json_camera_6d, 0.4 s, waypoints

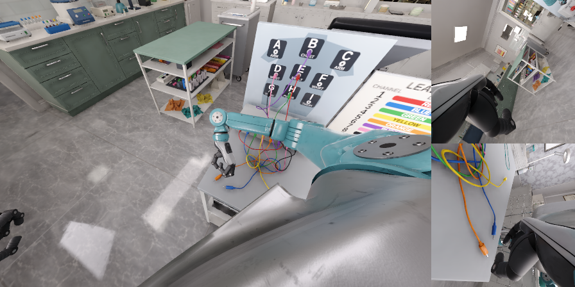R 13 119 595, -42 79 45, 64 61 -47, 13, tips 17 28 107, 17 67 108, 6 43 74. L -488 215 360, -25 13 96, -3 99 -14, 13, tips 18 -27 107, 17 -67 108, 7 -43 74. Base. Head -33 52. Camera 597, 0 -62 -79
{"right": {"position": [0.013, 0.119, 0.595], "rotation": [0.643, -0.092, 0.761, 0.642, 0.606, -0.470], "gripper": 0.013, "thumb": [0.017, 0.028, 0.107], "index": [0.017, 0.067, 0.108], "middle": [0.006, 0.043, 0.074]}, "left": {"position": [-0.488, 0.215, 0.360], "rotation": [0.968, 0.064, 0.244, -0.031, 0.990, -0.138], "gripper": 0.013, "thumb": [0.018, -0.027, 0.107], "index": [0.017, -0.067, 0.108], "middle": [0.007, -0.043, 0.074]}, "base": [0.000, 0.000, 0.000], "head": [-0.581, 0.908]}

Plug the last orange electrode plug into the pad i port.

{"right": {"position": [0.012, 0.157, 0.641], "rotation": [0.647, -0.107, 0.755, 0.648, 0.599, -0.471], "gripper": 0.013, "thumb": [0.017, 0.028, 0.107], "index": [0.017, 0.067, 0.108], "middle": [0.006, 0.044, 0.074]}, "left": {"position": [-0.488, 0.214, 0.360], "rotation": [0.968, 0.065, 0.244, -0.032, 0.990, -0.137], "gripper": 0.012, "thumb": [0.018, -0.027, 0.107], "index": [0.017, -0.067, 0.108], "middle": [0.007, -0.043, 0.074]}, "base": [0.000, 0.000, 0.000], "head": [-0.579, 0.908]}
